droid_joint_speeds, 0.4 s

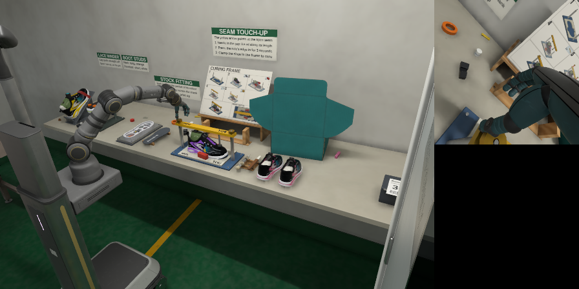R joints 43 37 31 72 -7 41 -19, 610 -168 184, 0 1 -100, 100 1 0, 58, tips 19 3 105, 18 73 105, 3 73 105. Torso joints 502. Base. Camera -684 -1275 922, 72 49 -48, 53 -84 -7

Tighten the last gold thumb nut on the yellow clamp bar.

[0.18, -0.09, 0.06, 0.16, 0.08, -0.04, -0.14, 0.35, -0.014, 0.003, -0.002, 0.000, 0.000, 0.000, 0.000, 0.000, 0.000, 0.000, 0.001, 0.000, 0.001]
